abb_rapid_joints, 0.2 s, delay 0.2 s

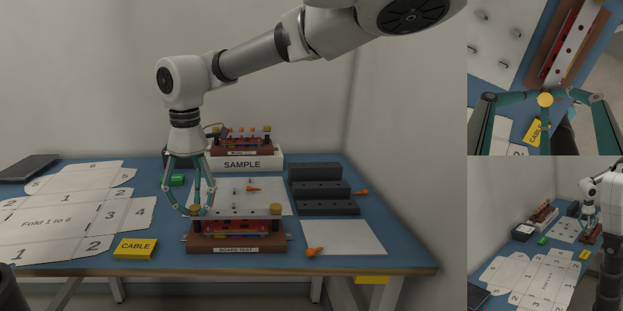R joints 39 77 -71 128 -118 73 53, 269 -283 82, -1 0 -100, -100 -1 1, 22, tips 0 -17 198, 15 9 199, -15 8 199. Torso joints 530. Base. Camera -218 -435 435, 91 11 -41, 10 -99 -4
MoveAbsJ [39.5,77.5,-71.4,128.3,-117.8,72.9,52.9], vmax, fine, tool0;
g_MoveTo 21.8;
Set_thumb [0.0,-17.3,198.3];
Set_index [15.2,9.0,198.7];
Set_middle [-15.0,7.9,199.0];
Set_torso [530.0];
Set_base [0.0,0.0,0.0];

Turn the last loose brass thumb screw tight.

MoveAbsJ [35.1,77.2,-66.5,128.3,-118.1,74.0,112.7], vmax, fine, tool0;
g_MoveTo 6.8;
Set_thumb [0.0,-3.3,193.3];
Set_index [-3.7,-2.1,190.7];
Set_middle [4.1,-3.1,191.0];
